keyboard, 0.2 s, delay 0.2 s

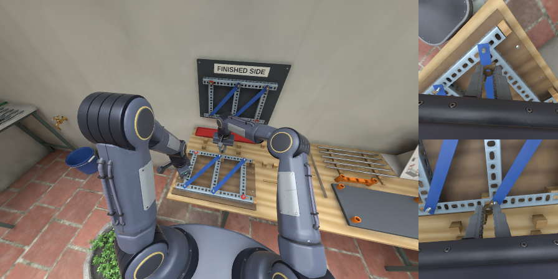R 77 647 518, 0 100 -1, -98 0 20, 14. L -133 650 354, 0 100 0, -54 0 84, 14. Base. Camera 1593, 0 73 68, 100 0 0

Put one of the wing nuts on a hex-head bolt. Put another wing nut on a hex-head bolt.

R> a1 f13 w2 x14 L> f10 s1 x14
